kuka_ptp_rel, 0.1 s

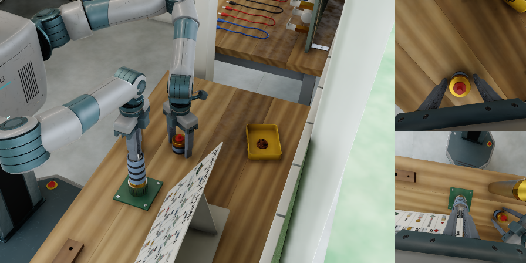R joints 110 14 -100 104 -72 80 -99, 522 22 175, 0 0 -100, -11 99 0, 16. L joints 105 44 -122 114 -88 66 133, 547 247 15, 0 0 -100, 92 -40 0, 79. Torso joints 586. Base. Camera 1119 -796 1221, -32 65 -69, 89 46 2

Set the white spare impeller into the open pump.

R: GRIP(33.5)
L: GRIP(40.8)
